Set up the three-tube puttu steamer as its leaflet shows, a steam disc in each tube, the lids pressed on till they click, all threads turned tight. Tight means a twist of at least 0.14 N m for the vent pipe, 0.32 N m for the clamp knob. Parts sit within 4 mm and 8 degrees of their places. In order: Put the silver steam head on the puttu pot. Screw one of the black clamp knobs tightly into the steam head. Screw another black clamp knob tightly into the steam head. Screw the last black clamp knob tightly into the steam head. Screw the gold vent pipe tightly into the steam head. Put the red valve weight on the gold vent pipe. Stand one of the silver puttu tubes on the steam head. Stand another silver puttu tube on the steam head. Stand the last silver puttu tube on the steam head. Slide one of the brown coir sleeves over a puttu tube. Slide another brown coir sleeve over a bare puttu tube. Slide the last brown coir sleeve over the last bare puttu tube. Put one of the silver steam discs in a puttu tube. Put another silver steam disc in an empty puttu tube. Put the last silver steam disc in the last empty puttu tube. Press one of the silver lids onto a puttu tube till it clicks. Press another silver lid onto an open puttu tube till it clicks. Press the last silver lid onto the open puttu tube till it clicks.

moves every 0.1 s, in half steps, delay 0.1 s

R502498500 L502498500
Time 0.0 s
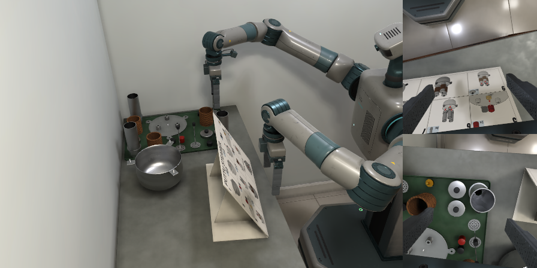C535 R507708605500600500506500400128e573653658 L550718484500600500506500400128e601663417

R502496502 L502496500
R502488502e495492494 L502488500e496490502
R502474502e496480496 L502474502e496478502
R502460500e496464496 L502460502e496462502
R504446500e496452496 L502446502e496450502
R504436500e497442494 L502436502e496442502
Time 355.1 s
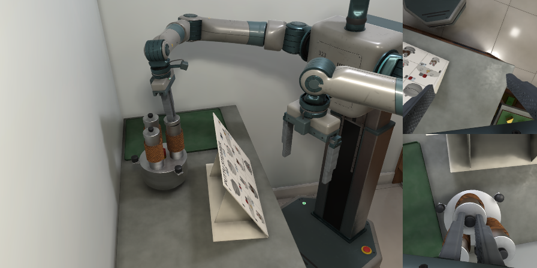C535 R465689544509600499481500402018e485631625 L564666439500600500558500418128e643609409

R506504500500500508500
R504506499502500512500
R504506501503500516500
R504504501503500516500
R502504501503500516500
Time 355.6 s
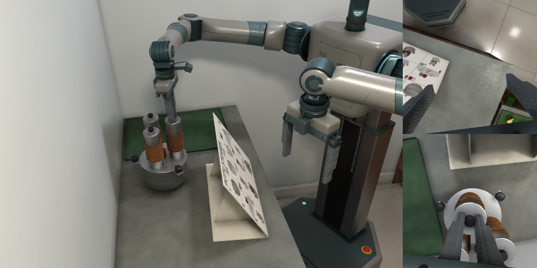C535 R465690543503600500481500402018e485631626 L564666439500600500558500418128e643609409

R502506501502500514500
R502510501
R501514502
R501518502
R501524502
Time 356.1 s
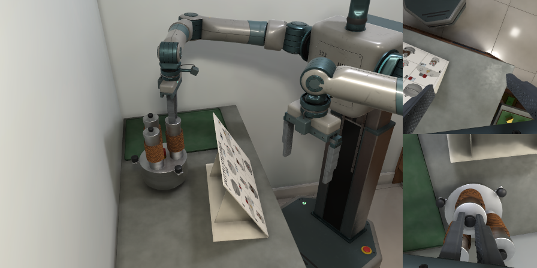C535 R466691543494600502481500402018e485631626 L564666439500600500558500418128e643609409

R501528502
R501532502
R501536502
R498500501499500498500
R500500500497500497500
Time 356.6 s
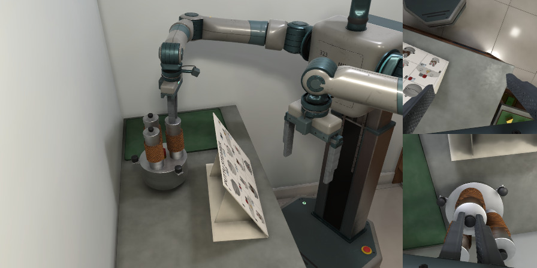C535 R465691543492600503480502402018e485631625 L564666439500600500558500418128e643609409

hold
hold
hold
hold
R502502501
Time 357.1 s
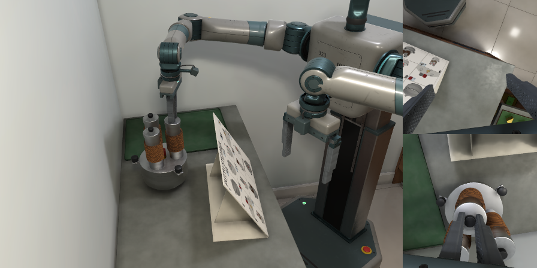C535 R465691543493600502480501402018e485631625 L564666439500600500558500418128e643609409

hold
R502496501499500498500
R503490503
R505484503
R502476501499500496500
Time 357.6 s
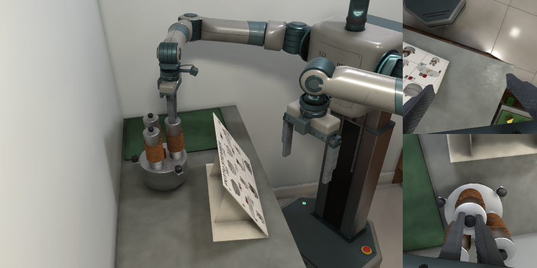C535 R465691543495600502480500402018e485631626 L564666439500600500558500418128e643609409

R502472501497498490500
R500474500495498478500
R500480500493500469500
R499486502490500461500
R495492504490500461500
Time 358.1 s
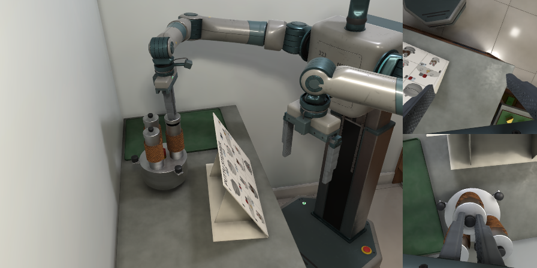C535 R465687543506600499481500402018e485630625 L564666439500600500558500418128e643609409

R485496507493500471500
R479498506
hold
hold
R499498502
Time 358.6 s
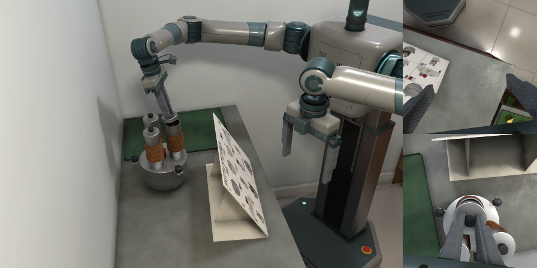C535 R462686544522597495481500402018e485633624 L564666439500600500558500418128e643609409

hold
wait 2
R504500501
R506504500501500502500
R508508500501500504500
R510510499
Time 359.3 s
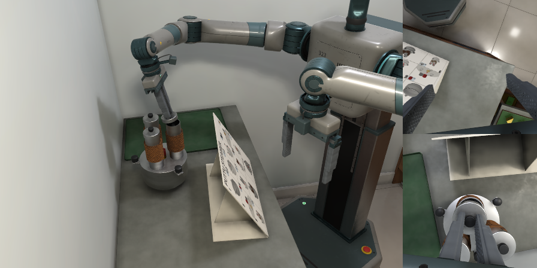C535 R462687544522598496481500402018e485633624 L564666439500600500558500418128e643609409

R510512499500500506500
R510512499
R508510500
R508506500
R508504500
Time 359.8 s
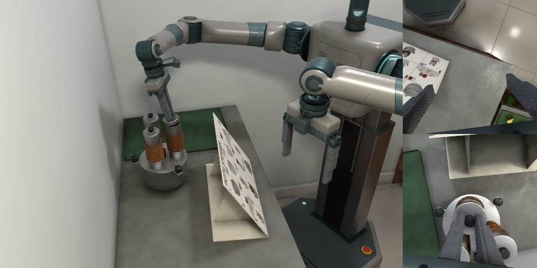C535 R463689544519598496481499402018e485634625 L564666439500600500558500418128e643609409

R512502498
R512502498501500502500
R508502500
R506504500502500508500
R504504501502500512500
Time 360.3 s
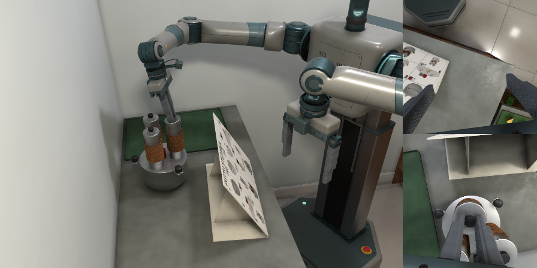C535 R465690544518598496481499402018e485634625 L564666439500600500558500418128e643609409

R504506501503500516500
R504504501503500516500
R502504501503500516500
R502506501502500512500
R502508501502500508500
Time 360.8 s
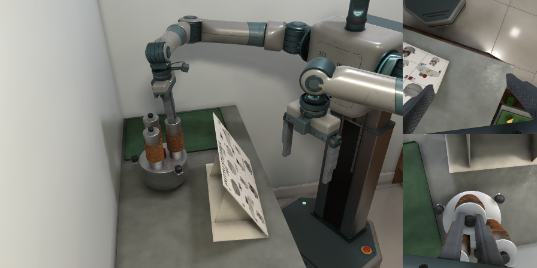C535 R465692544508600498481499402018e485633626 L564666439500600500558500418128e643609409

R501512502
R502514501501500502500
R502514501
R502518501
R501522502
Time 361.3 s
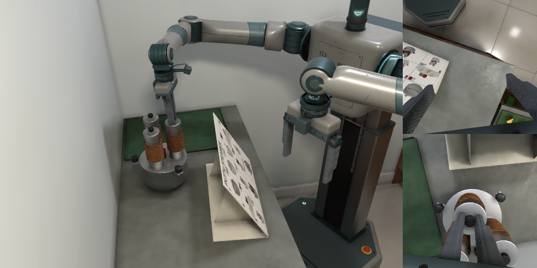C535 R465693544505600498481499402018e485634626 L564666439500600500558500418128e643609409

R501528502e499506496
R501532502
R501536502
R498500501
R501500502
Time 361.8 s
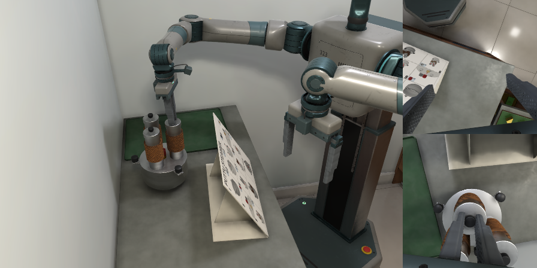C535 R465693543504600498481499402018e485633626 L564666439500600500558500418128e643609409

hold
hold
hold
hold
R503500503500500500516
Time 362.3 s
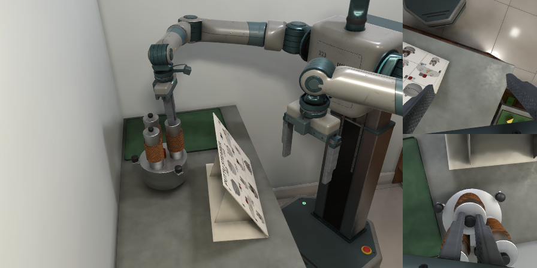C535 R465693543505600498481499402018e485633626 L564666439500600500558500418128e643609409

hold
hold
hold
R502498501
R502484501
R504464501
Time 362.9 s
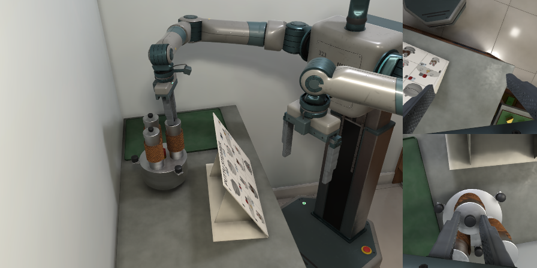C535 R465693544505600499481500402034e485633626 L564666439500600500558500418128e643609409

R515434508501500502500
R530414516502500506500
R546412526500500508500
R556420531500500508500
R553440530502500506500
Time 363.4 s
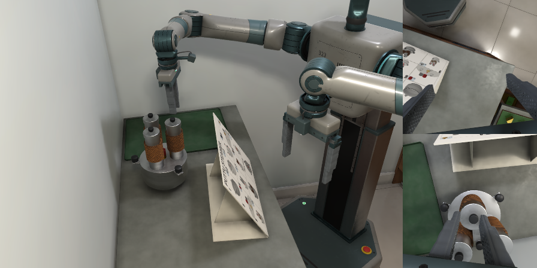C535 R469680546502600499481499402034e486628628 L564666439500600500558500418128e643609409

R542458523
R527476515
hold
R507494502500500500500
hold
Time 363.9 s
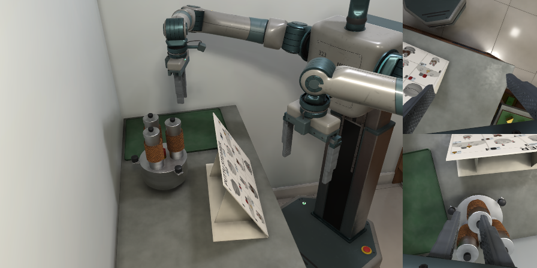C535 R476674549500600500481500402034e487624632 L564666439500600500558500418128e643609409

hold
R502498501
hold
hold
hold
